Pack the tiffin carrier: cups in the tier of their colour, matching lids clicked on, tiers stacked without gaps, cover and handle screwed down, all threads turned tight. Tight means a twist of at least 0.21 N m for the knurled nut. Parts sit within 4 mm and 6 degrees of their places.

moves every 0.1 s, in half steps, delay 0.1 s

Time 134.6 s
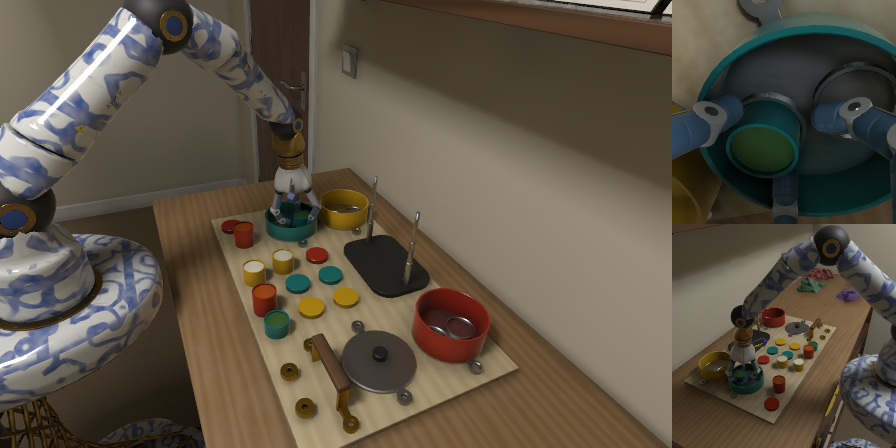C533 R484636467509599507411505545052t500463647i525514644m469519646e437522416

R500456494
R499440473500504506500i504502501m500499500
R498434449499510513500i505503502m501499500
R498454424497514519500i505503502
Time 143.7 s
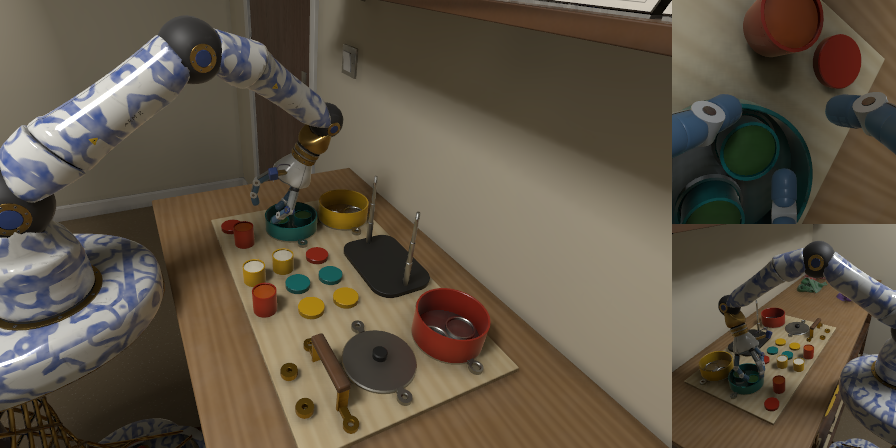C533 R468626460452588496459481589059t500462646i532519646m467519646e445530416

R478494487491528484500
R478494487491528482500
R478496487491528484500
R478498487494530485500
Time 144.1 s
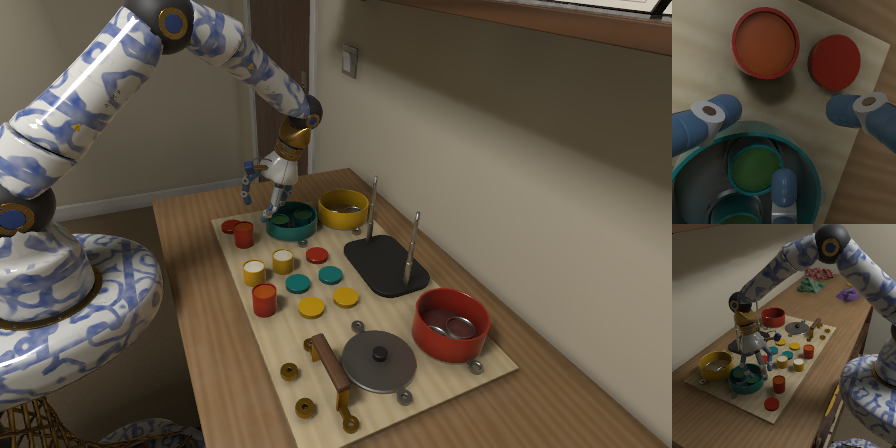C533 R463625457463593499477492597059t500462646i532519646m467519646e437520414

R478498487496530485500
R477498485496530485500
R478500487496530485500
R480500487496530485500
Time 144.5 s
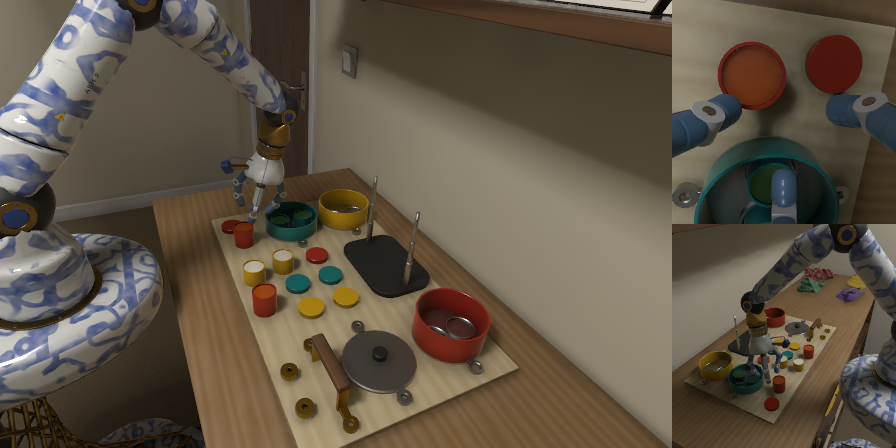C533 R459625455474597503499497600059t500462646i532519646m467519646e428512412

R478498487496530485500
R478498487498530486500
R478498487500528485500
R482498488501526487500
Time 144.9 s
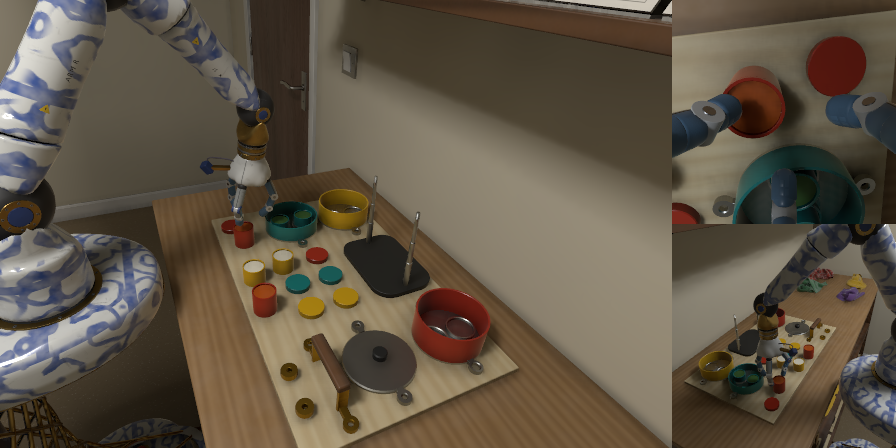C533 R454625452486599506522498598059t500462646i532519646m467519646e420507409

R485498492500520492500
R490500494499512496500
R496500499499504498500
R500500500
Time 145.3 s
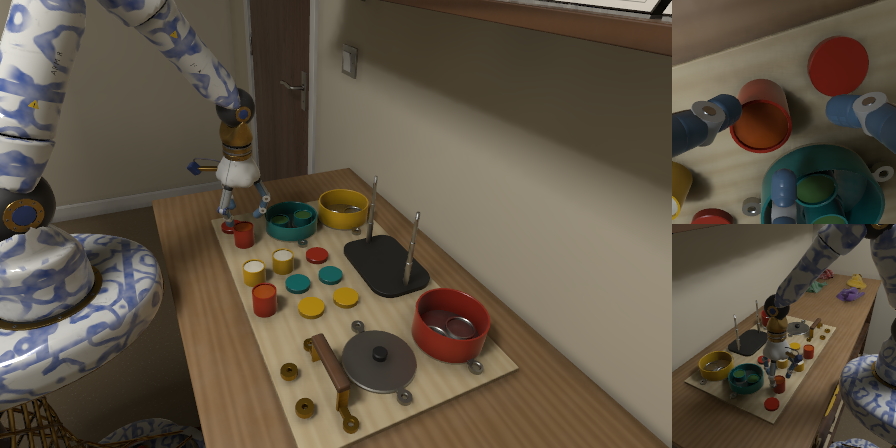C533 R451625450494600507536495593059t500462646i532519646m467519646e414504407

hold
hold
R500512500t500496500i504502500m496502500
R500526500500502500500
R500530500
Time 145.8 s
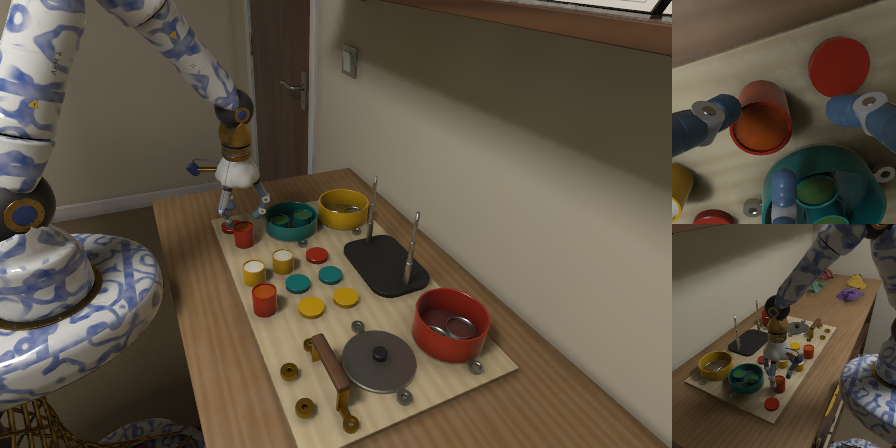C533 R451626450495600507537495593060t500462646i533519646m467519646e415504408

R499526498
R499514498
R500504500
hold
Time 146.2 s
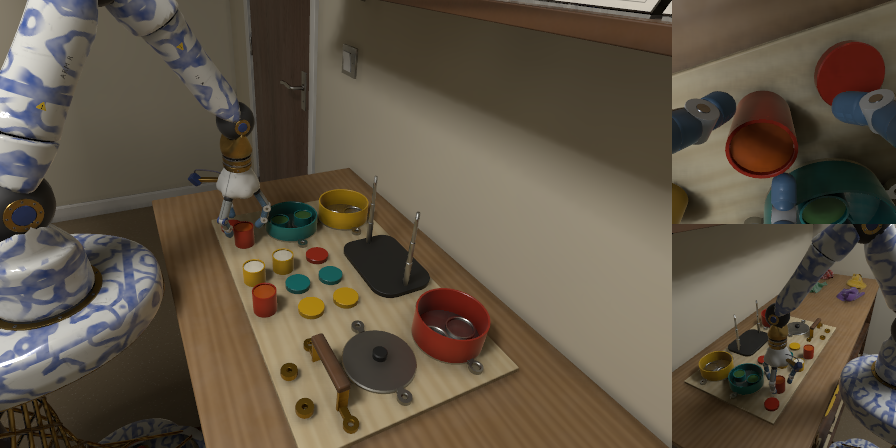C533 R451631450495600507537495593067t500459646i536521646m464521646e417506410

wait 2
Rt500502500i498499500m502499500
Rt500508500i493496500m507496500
Rt500511500i490494500m510494500
Rt500511500i490494500m510494500
Rt500502500i497499500m503498500
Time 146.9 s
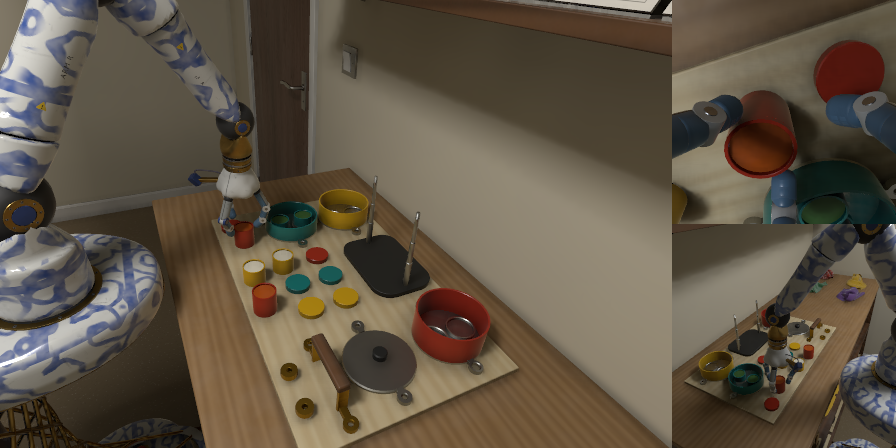C533 R451631450495600507537495593055t500465646i531518646m469518646e417506410

Rt500503498i496498498m506496497
R500496500t500506497i495497497m509494496
R502476499m508494497
R509452493500504500500t500510498i494496499m508492498
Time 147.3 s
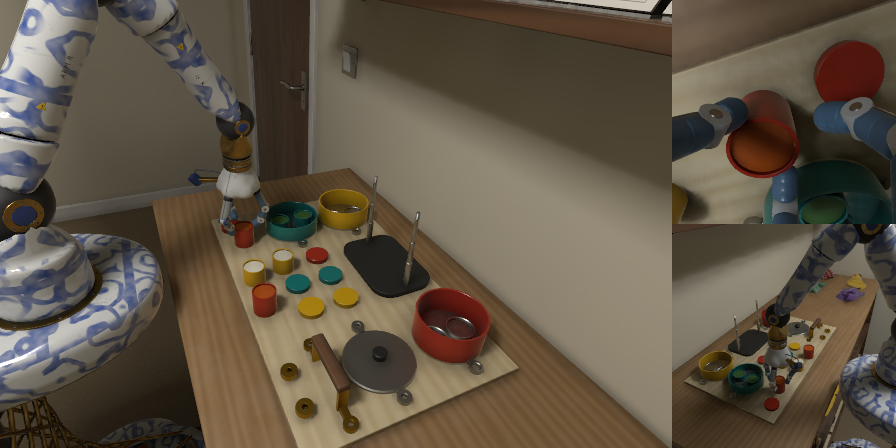C533 R451631450495600507537495593046t500467646i524514645m473517646e417506410

R528434480498512501500
R551428465498522499500m507491497
R570442452498530499500t500507498m508490497
R580460445498534501500
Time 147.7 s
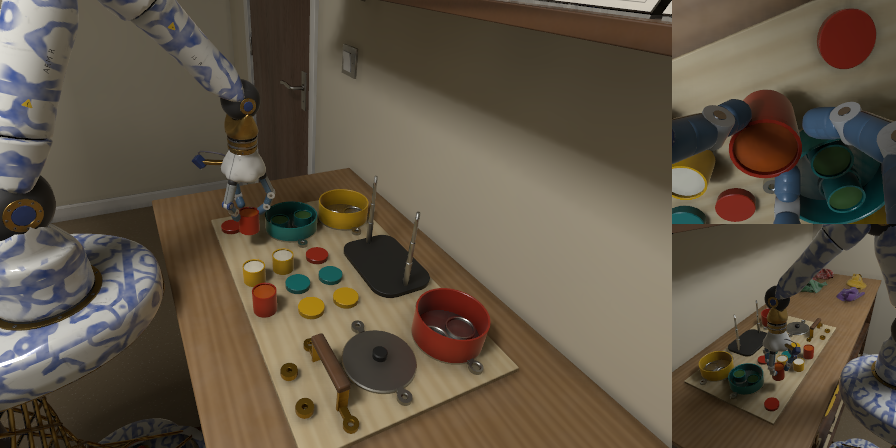C533 R457618446496600507546495589041t500469646i519511644m473519646e413502403

R584476444498536501500
R584488442498538499500m507489497
R582494442498538499500e531516508
R584498442498536499500
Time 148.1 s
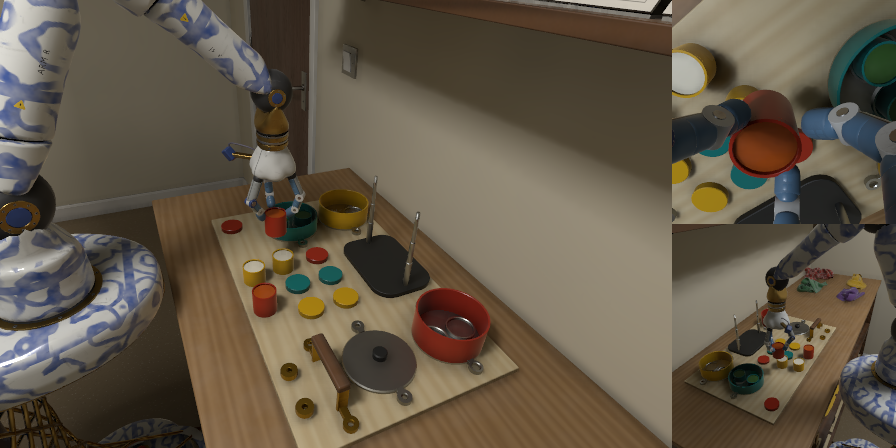C533 R476612434498600507568496573041t500468646i518510643m473518646e418502400

R584500442498536499500
R584500442499538498500
R584498442499538498500
R584498442499536498500
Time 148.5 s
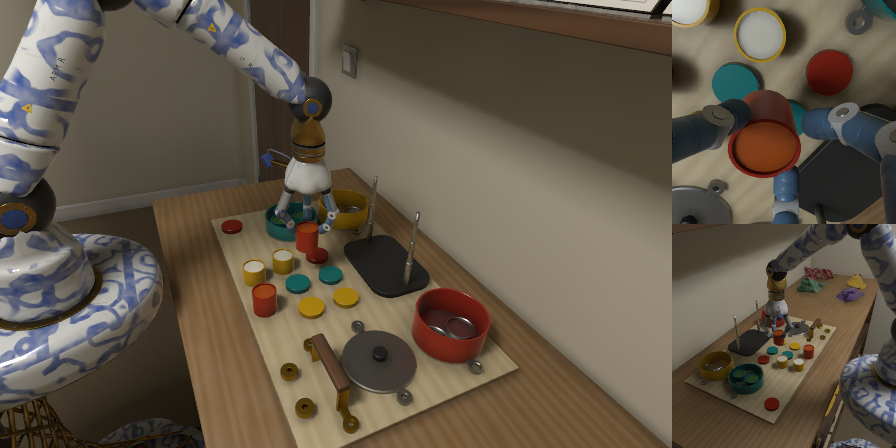C533 R494612421500600506586497551041t500468646i518510643m473518647e427507401

R584500442499536498500
R584500442499538498500t500508498m507489496
R584500442499538498500
R584500442501536498500
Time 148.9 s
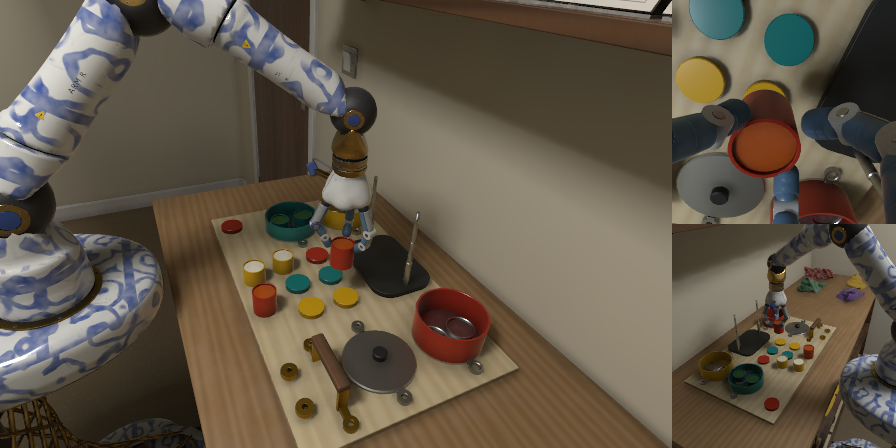C533 R513612409501600506597497525041t500468646i518510643m473518647e439514401

R584500442501536498500
R584500442501536496500
R584500444501536496500
R584500442501538498500
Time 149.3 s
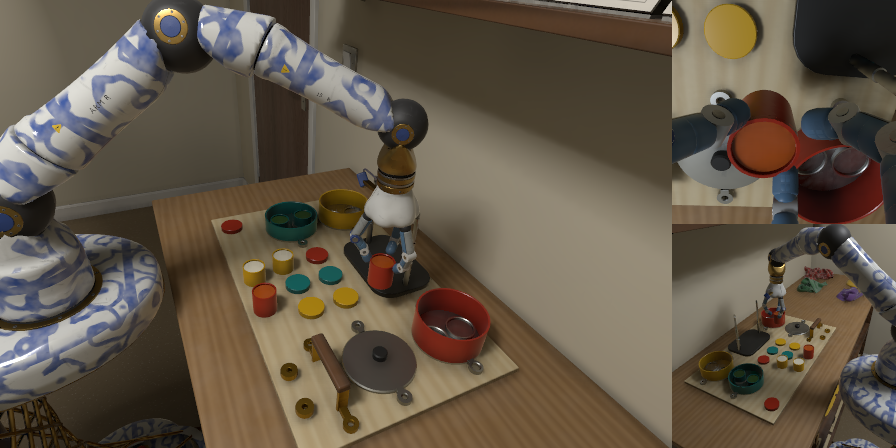C533 R532612396504600506600496498041t500468646i518510643m473517646e452525397

R586502441501538498500
R582506444501536498500
R565508457503528497500m506489497
R545510469503520495500
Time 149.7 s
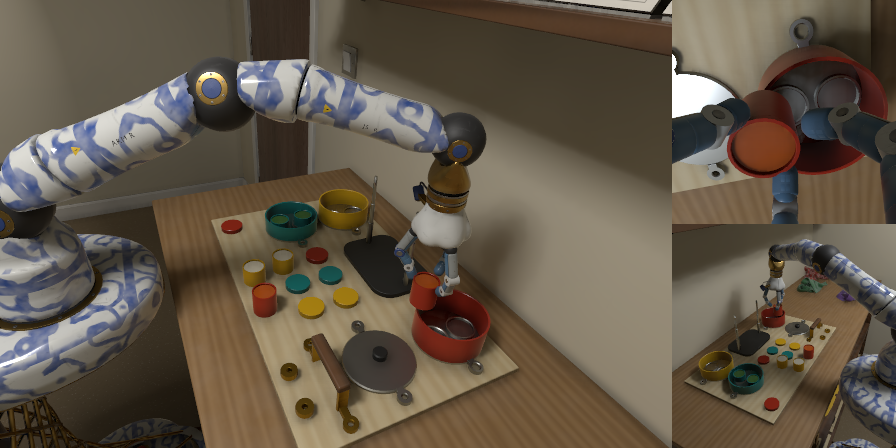C533 R550612384505600505595496470041t500468646i518510643m473517646e466543387

R524506483501510496500
hold
R502498499500500500500
R501498502
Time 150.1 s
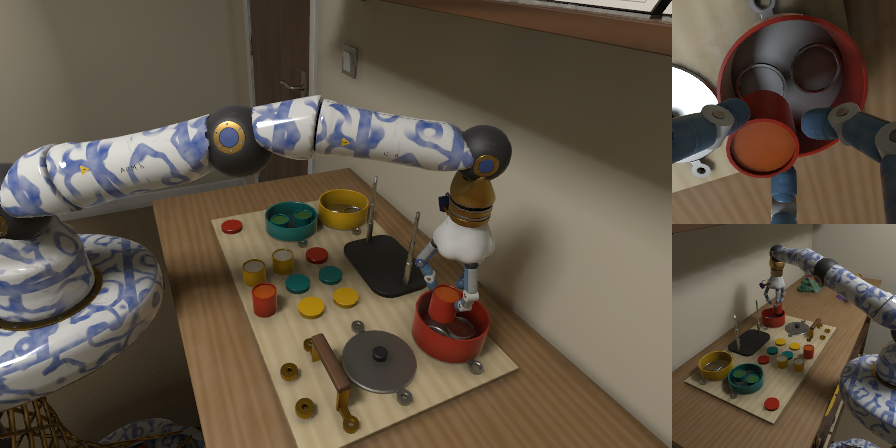C533 R556614379507600505592495461041t500468647i518510643m472516646e470553381

hold
hold
hold
R498498501
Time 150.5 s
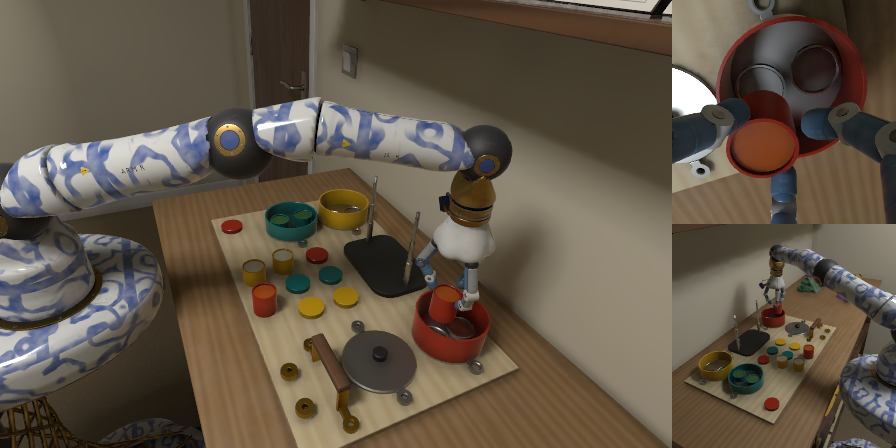C533 R556614379507600505592495461041t500468647i518510643m472516646e471554380

hold
hold
R500498500
hold
R500498500
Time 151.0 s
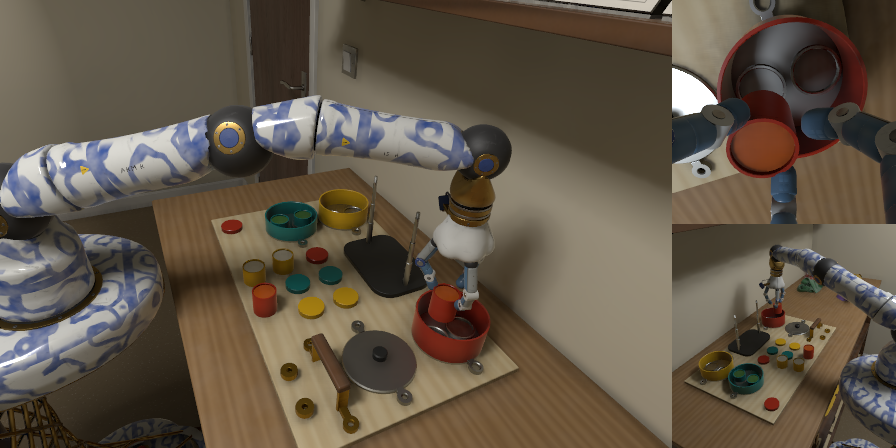C533 R556613380507600505592495461041t500468647i518510643m472516646e470553381

R500510500
R498530499
R498550499
R498564499
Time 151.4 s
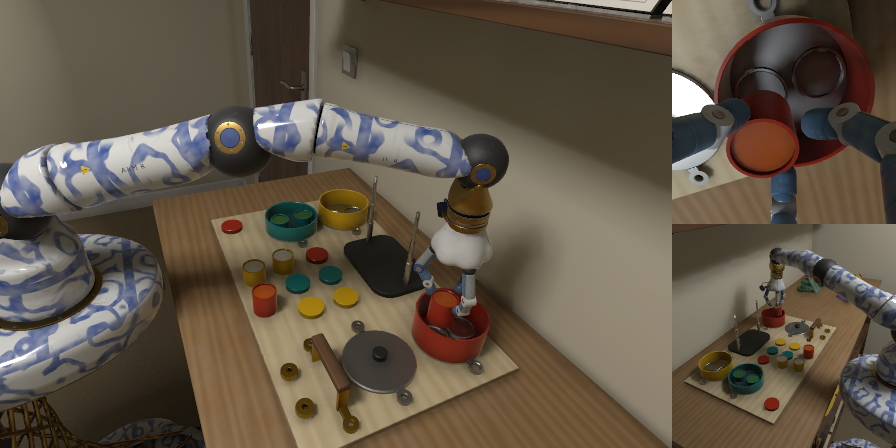C533 R556618380507600505592496461041t500468647i518510643m472516646e470554381

R498560501
R498542501
R498522501
hold
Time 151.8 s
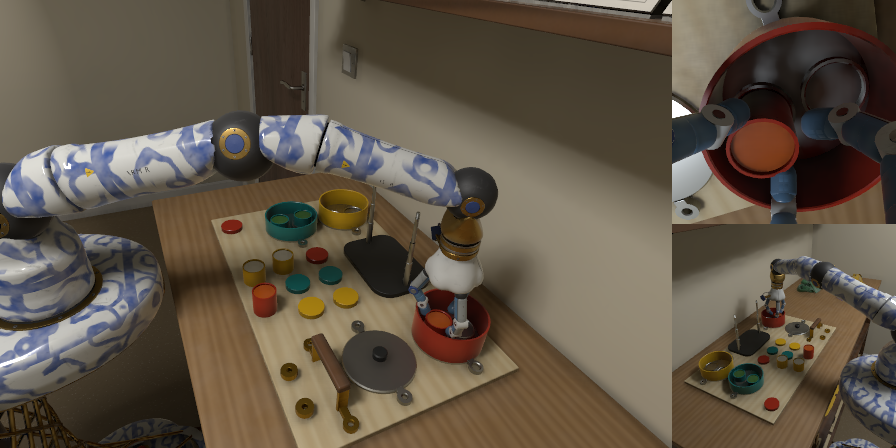C533 R555629379507600505592496461041t500468647i518510643m472516646e471556383

R500500500
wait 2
R500500500t500504499m504495499
Rt500499500m501500500
Ri501501500m499500500
Rt500498500i502501500m498500500
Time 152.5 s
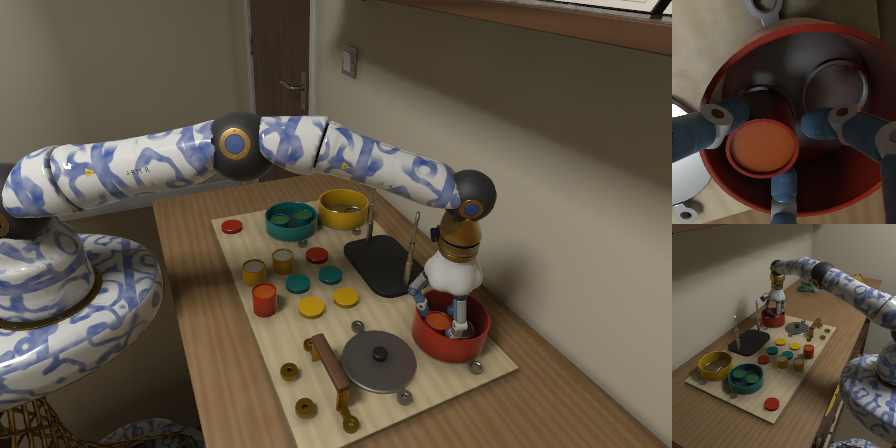C533 R556630380507600505592495461043t500466647i518510643m471517647e471556383

Rt500498500i503502500m498501500
Rt500497500i503502500m497501500
Rm497501500
Rt500497500m496501500
Ri501500500m496502500
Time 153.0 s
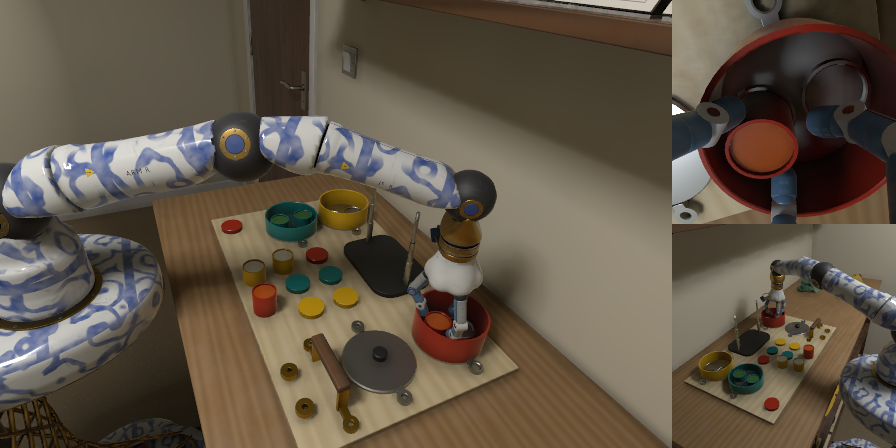C533 R556630380507600505592495461048t500465646i522512644m469518647e471556383

Rt500497500i501500500
R498488499t500496500m496502500
R496468499
R476456504504494499500m498501500e480444518
R441460512510482497500t500502500i506504501m502499500e458398530
